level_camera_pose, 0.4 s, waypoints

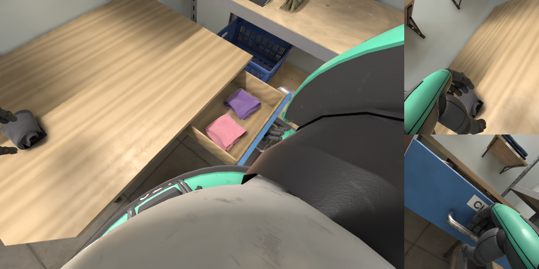R 314 599 224, -39 86 31, -68 -50 54, 27, tips 15 27 124, 21 69 125, 4 69 125, -13 69 122, -27 71 109. L -421 340 136, -5 99 14, 35 15 -93, 62, tips 15 -9 125, 21 -86 126, 4 -86 126, -13 -86 122, -28 -88 109. Base. Head -30 62. Camera 1295, 5 92 39, 100 -5 0
R578650306461586531432450554027t500500500i500500500m500500500r500500500l500500500 L395585284495599514535515407062t500500500i500500500m500500500r500500500l500500500 B500500500 E500500

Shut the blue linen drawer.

R578650306461587531432450554021t500502500i500496500m500494500r500495500l500495500 Lt500499500 E501499
